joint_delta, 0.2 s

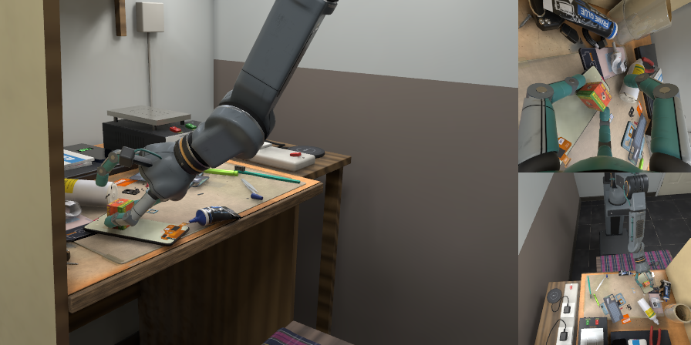R joints -6 67 84 -16 -32 82, 810 131 49, 77 28 -57, 56 -71 42, 64, tips 0 -40 146, 34 20 146, -35 20 146. Torso joints 517. Camera 166 614 341, 57 -76 -29, -79 -61 3

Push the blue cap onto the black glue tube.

R500490513501498499501t500500500i500500500m499501500
